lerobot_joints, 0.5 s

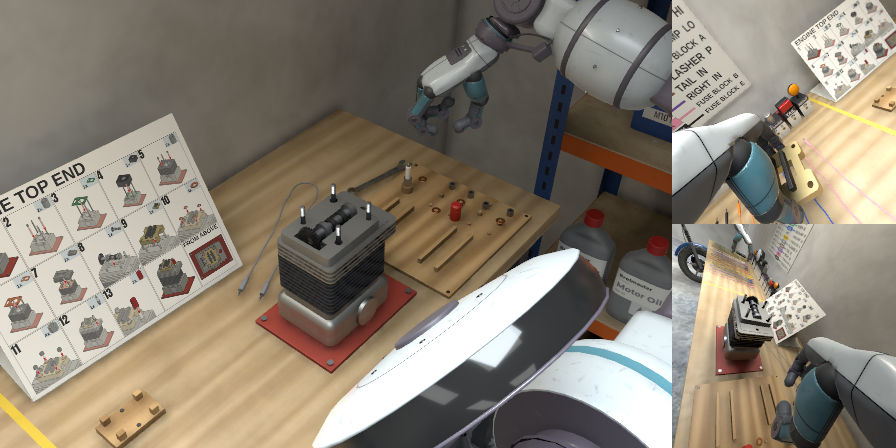R joints 21 99 26 89 127 -77 -51, 638 -587 1049, 1 0 -100, 59 81 0, 13, tips 24 34 133, 26 82 135, 9 54 93. L joints 127 89 -74 125 82 -70 29, 615 426 991, 1 1 -100, -99 15 -1, 86, tips 21 -6 153, 29 -112 155, 5 -112 155. Torso joints 286. Base. Camera -30 322 1786, 55 -53 -65, -70 -71 -1
{"right_j1.pos": 21.3, "right_j2.pos": 99.4, "right_j3.pos": 26.4, "right_j4.pos": 89.0, "right_j5.pos": 127.4, "right_j6.pos": -77.3, "right_j7.pos": -51.4, "right_grip.pos": 11, "right_thumb_x.pos": 24.3, "right_thumb_y.pos": 34.4, "right_thumb_z.pos": 133.2, "right_index_x.pos": 26.1, "right_index_y.pos": 82.0, "right_index_z.pos": 135.1, "right_middle_x.pos": 8.6, "right_middle_y.pos": 54.3, "right_middle_z.pos": 93.2, "left_j1.pos": 126.8, "left_j2.pos": 89.4, "left_j3.pos": -74.3, "left_j4.pos": 124.9, "left_j5.pos": 81.6, "left_j6.pos": -70.5, "left_j7.pos": 28.8, "left_grip.pos": 72, "left_thumb_x.pos": 21.2, "left_thumb_y.pos": -5.8, "left_thumb_z.pos": 153.5, "left_index_x.pos": 29.4, "left_index_y.pos": -111.8, "left_index_z.pos": 154.7, "left_middle_x.pos": 5.3, "left_middle_y.pos": -112.2, "left_middle_z.pos": 154.5, "t1.pos": 285.7, "forward.pos": 0.0, "left.pos": 0.0, "turn_left.pos": 0.0}

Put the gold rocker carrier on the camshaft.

{"right_j1.pos": 21.6, "right_j2.pos": 99.4, "right_j3.pos": 26.3, "right_j4.pos": 89.0, "right_j5.pos": 127.5, "right_j6.pos": -77.3, "right_j7.pos": -51.4, "right_grip.pos": 12, "right_thumb_x.pos": 24.3, "right_thumb_y.pos": 33.6, "right_thumb_z.pos": 133.2, "right_index_x.pos": 25.7, "right_index_y.pos": 82.8, "right_index_z.pos": 135.0, "right_middle_x.pos": 8.6, "right_middle_y.pos": 54.3, "right_middle_z.pos": 93.4, "left_j1.pos": 135.3, "left_j2.pos": 76.9, "left_j3.pos": -78.9, "left_j4.pos": 131.3, "left_j5.pos": 77.0, "left_j6.pos": -78.9, "left_j7.pos": 48.8, "left_grip.pos": 60, "left_thumb_x.pos": 23.4, "left_thumb_y.pos": -37.1, "left_thumb_z.pos": 151.5, "left_index_x.pos": 29.0, "left_index_y.pos": -91.2, "left_index_z.pos": 154.0, "left_middle_x.pos": 5.7, "left_middle_y.pos": -100.5, "left_middle_z.pos": 153.7, "t1.pos": 285.1, "forward.pos": 0.0, "left.pos": -0.1, "turn_left.pos": 0.0}
